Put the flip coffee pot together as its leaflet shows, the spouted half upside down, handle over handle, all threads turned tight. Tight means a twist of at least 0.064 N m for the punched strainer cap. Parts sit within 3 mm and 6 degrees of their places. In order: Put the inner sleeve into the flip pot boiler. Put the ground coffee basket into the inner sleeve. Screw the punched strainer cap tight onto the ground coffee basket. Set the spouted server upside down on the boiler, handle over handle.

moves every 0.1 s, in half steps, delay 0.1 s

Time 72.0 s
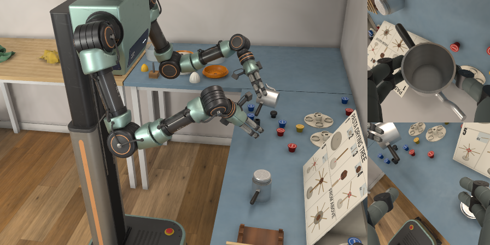C530 R550684558547565560558529424087t500447645i512551647m488551647e449682533 L572694622530567432536558573060t500538645i512462647m488461647e481682680

R547482552531448512500 L471472429496584449500
R540482545534454515500 L472474433493578449500
R533486538533460518500 L472476438487570452500
R525490532531468521500 L476480448486560459500
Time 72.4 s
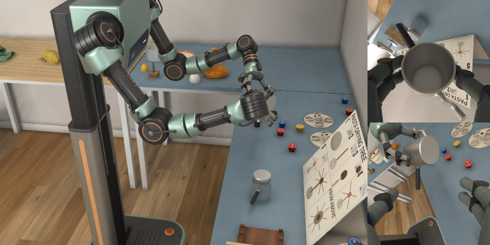C530 R559680569515551585576549457087t500447645i512551647m488551647e473672537 L566689607509558419586537535060t500538645i512461646m488461647e486681672

R518490530529474522500 L480482456485550464500
R511490523524480519500 L485484467487538471500
R504494513512490510500 L489490483
hold
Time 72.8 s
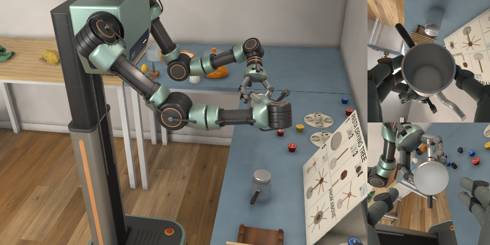C530 R563678574493534594574565482087t500447645i512551647m488551647e488660538 L562686599494549413599517502060t500538645i512461646m488461647e490679666

hold
hold
L499498501500500500500
R499500501t500505500i500497500m500497500
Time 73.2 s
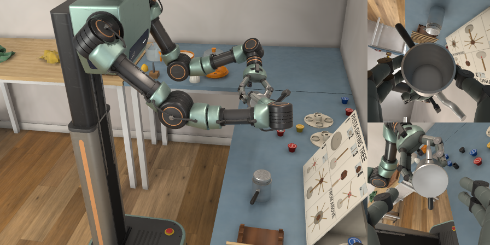C530 R563678574493534594574565482087t500447645i512551647m488551647e489659538 L562685599494549413599516502060t500538645i512461646m488461647e490679665

R497506517i500496500m500496500
R495512535501498501500i500496500m500496500
R495516544t500504500
R496512540t500499500i500498500m500498500
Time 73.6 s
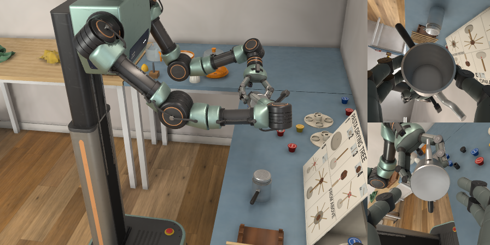C530 R563680578492533594573566483079t500452645i512548647m488548647e489660540 L562686598494549413599516502060t500538645i512461646m488461647e490679665

R493510534t500507500i500490500m500490500
R494508531t500509500i500488500m500488500
R495504518t500510500
Rt500504500
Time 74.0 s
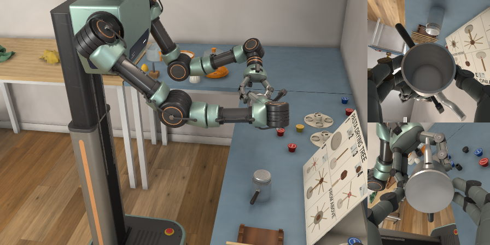C530 R562682585492533594573566483063t500459646i512539647m488539647e488662545 L562686599494549413599517502060t500538645i512461646m488461647e490679665

Rt500502500i500497500
Rt500511499i500491499m500492499
Rt500519496i500485497m500486497
Rt500522495i500483497m500484497
Rt500522495i500482497m500483497
Rt500520496i500483497m500484497
Rt500517497i500485498m500486498 Lt500485497i500512498m500512498
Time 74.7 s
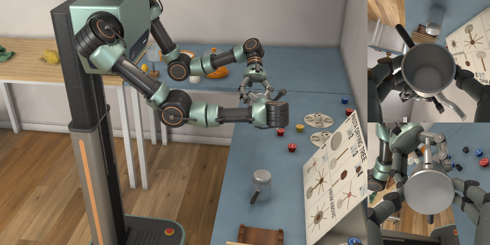C530 R562682585492533594573566483059t500461645i512538647m488537647e488662545 L562686599494549413599517502061t500539646i512461647m488461647e490679665

Rt500516497i500486498 Lt500494500i500505500m500505500
Rm500487498 Lt500501500i500499500m500499500
Rt500515497 Lt500502500i500498500m500498500
Ri500487498 Lt500503500i500497500m500497500
Rm500488498 Lt500504500i500496500m500496500
Lt500509500i500492500m500492500
Lt500507500i500494500m500494500
hold
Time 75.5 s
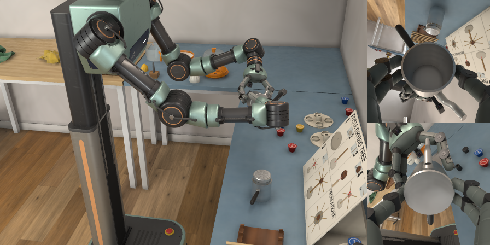C530 R562682585492533594573566483059t500461645i512538647m488537647e488662545 L562686599494549413599516502071t500544646i512456647m488456647e490679665

hold
R496498498 L497500503
R498494480497500497500 L495506524
R500490459493500493500 L494514549501498501500t500502500i500497500m500498500
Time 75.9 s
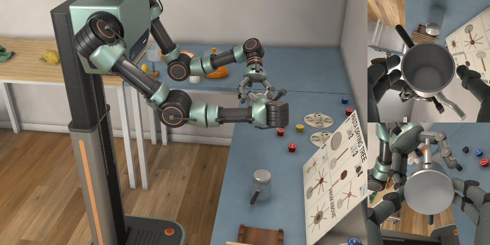C530 R562682585492533594573566483059t500461645i512538647m488537647e488662545 L562686599494549413599517502079t500549646i512453647m488452647e490679665

R499496441476502481500 L494518569507484513500
R493510435458502468500 L494518575511466529500i500498500m500498500
R488522435446500463500 L494510566512446544500
R485528435442500462500 L496504554513432554500
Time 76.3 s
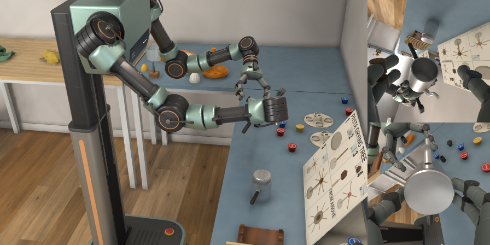C530 R562684573500553585582549470059t500461645i512538647m488537647e486664541 L561690613500553415594529519083t500550646i512450647m488451647e487680677

R482532432440502466500 L500500547510424562500
R482536426437504471500 L502500545505418564500
R481538422435504479500 L500500544500418561500
R478542419434502486500 L499500545494416558500
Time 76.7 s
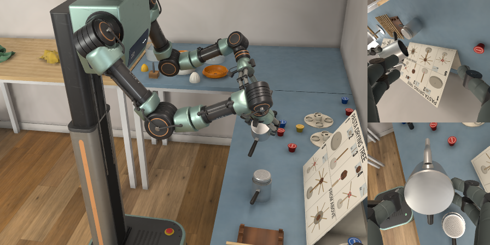C530 R559692558516582555589513455059t500461645i512538647m488537647e478670541 L562690623520562424552559562083t500551646i512450647m488450647e479682686

R475544413434502497500 L500498547487414556500
R475542413436504505500 L500498547483414552500
R479536423446502513500 L500500547479416550500
R482530440459502514500 L499502545475416549500
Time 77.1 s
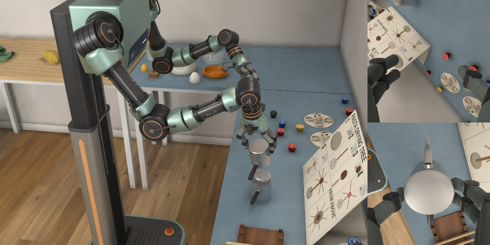C530 R555701539518597514588490453059t500461645i512538647m488537647e473675545 L563691632537567436485573567083t500551646i512450647m488450647e473682694

R488516464474500511500 L500500547472414546500
R492506486489500505500 L500500547469414543500
L499500545465416539500
R499498501 L499500545459416536500
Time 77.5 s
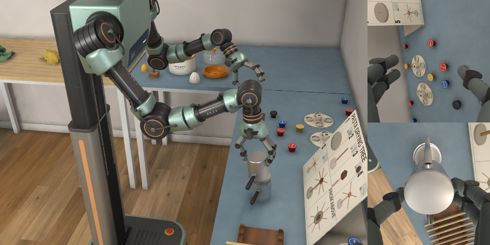C530 R553704532512599498589489455059t500461645i512538647m488537647e473675548 L564691642550569448432569526083t500551646i512450647m488450647e467680701

L499498545457418533500
L499500545457420530500
L499500545454420527500
L500500544451422524500
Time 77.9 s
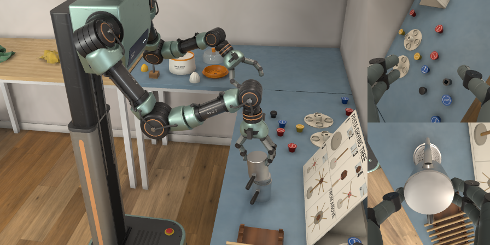C530 R553704532512599498589489455059t500461645i512538647m488537647e473674548 L564691652561568460421550464083t500551646i512450647m488450647e462677709

L499500545450424523500
L500500547450426520500
L500500544451432516500
L499500537456442512500
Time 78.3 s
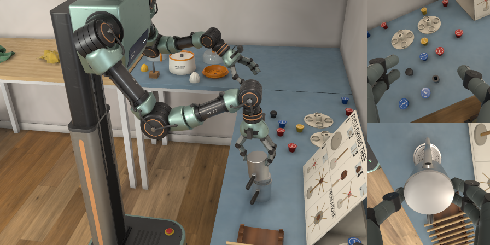C530 R553704532512599498589489455059t500461645i512538647m488537647e473674548 L565692662570566471449518416083t500551646i512450647m488450647e458672717

L499498523470462506500
L498498510
hold
hold
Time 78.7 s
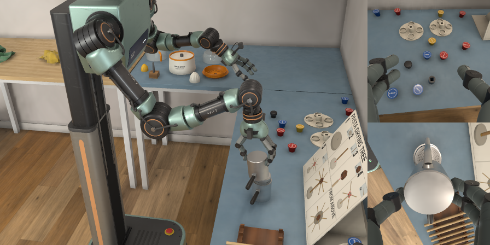C530 R553704532512599498589489455059t500461645i512538647m488537647e473674548 L565692666573564476468500405083t500551646i512450647m488450647e456668722

R505504514
R513512531499498499500
R515516536
R512516530499498499500
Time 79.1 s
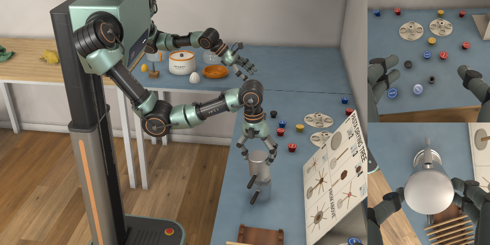C530 R555706536512599498589488456059t500461645i512538647m488537647e474674551 L565692666573564476468500405083t500551646i512450647m488450647e456668722

R507514516
R504512504500498500500
R503508497500500503500
R507504496501500504500
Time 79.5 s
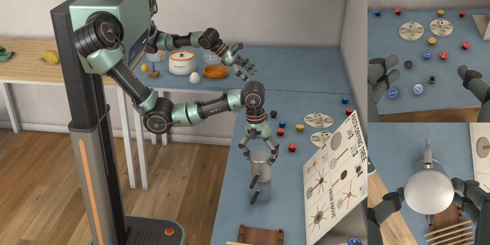C530 R557710539512599498589488457059t500461645i512538647m488537647e475674555 L565692666573564476468500405083t500551646i512450647m488450647e456668722

R509502497501500510500
R509502497501500513500
R506508497501500513500
R503514497503500511500
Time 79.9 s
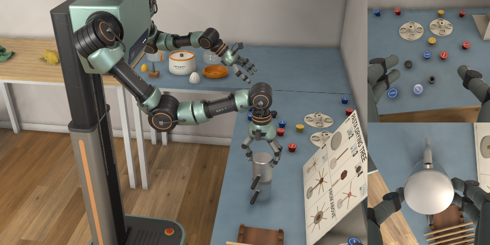C530 R559711539505600499590495456059t500461645i512538647m488537647e479671553 L565692666573564476468500405083t500551646i512450647m488450647e456668722

R501518499501500507500
R497518500
R497512500
hold
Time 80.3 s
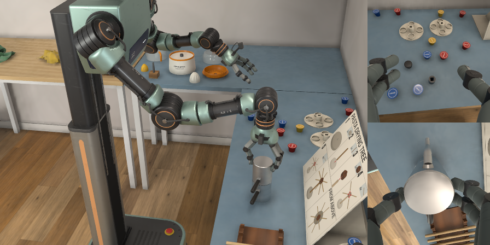C530 R559715539500600499590500456059t500461645i512538647m488537647e482669552 L565692666573564476468500405083t500551646i512450647m488450647e456668722

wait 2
Rt500512498i500490499m500490499
R497498500t500504500i500496500m500497500
Rt500499500i500501500m500501500
R497498500t500498500i500502500m500502500
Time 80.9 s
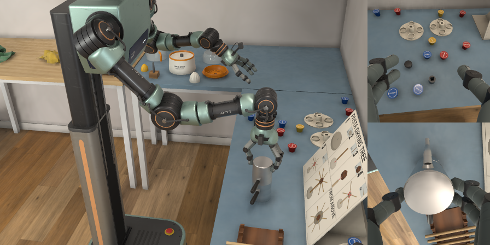C530 R559715539500600499590499456061t500460645i512538647m488538647e482669552 L565692666573564476468500405083t500551646i512450647m488450647e456668722

Rt500497500i500503500m500503500
Rt500496500i500504500m500504500
Rt500489500i500511500m500512500
Rt500491500
Rm500508500
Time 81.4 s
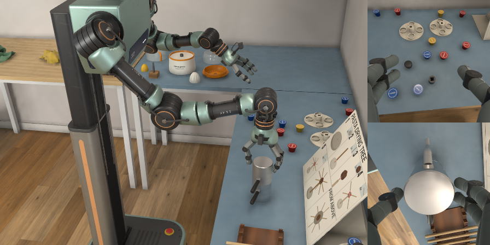C530 R559715539500600499590499456076t500452645i512546647m488545647e481669552 L565692666573564476468500405083t500551646i512450647m488450647e456668722

hold
R499496499
R496480498500500497500
R496456498502502493500
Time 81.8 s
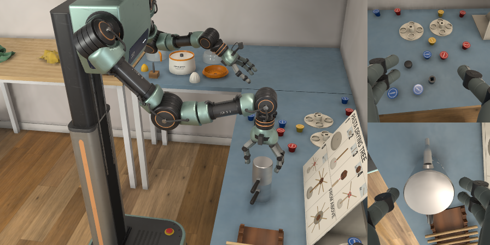C530 R559715539500600499590499456085t500449645i512550647m488550647e481669552 L565692666573564476468500405083t500551646i512450647m488450647e456668722

R487452495502506479500
R476464492504508463500
R461480490506510451500
R451486489507512444500
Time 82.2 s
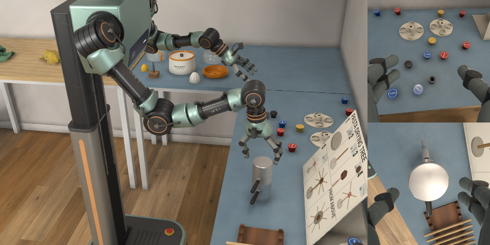C530 R557707538519598501587484453085t500449645i512551647m488550647e475674552 L565692666573564476468500405083t500551646i512450647m488450647e456668722

R440490483509510442500
R430488481510508441500
R420484480511502445500
R416482481511496454500
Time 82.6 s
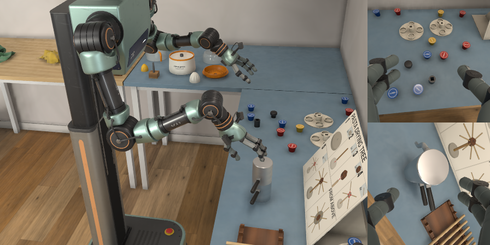C530 R545704535557582503570454445085t500448645i512551647m488550647e445685548 L565692666573564476468500405083t500551646i512450647m488450647e456668722

R417482479511490462500
R423484482509486472500
R434486486508482482500
R459490492
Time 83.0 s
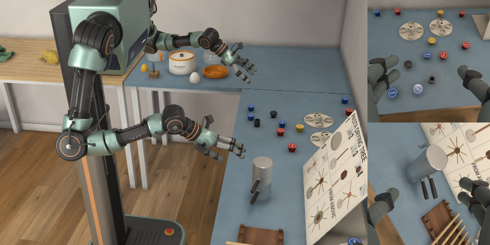C530 R530700532574566513562442447085t500448645i512551647m488550647e411678523 L565692666573564476468500405083t500551646i512450647m488450647e456668722

R484494498503494497500
hold
hold
hold
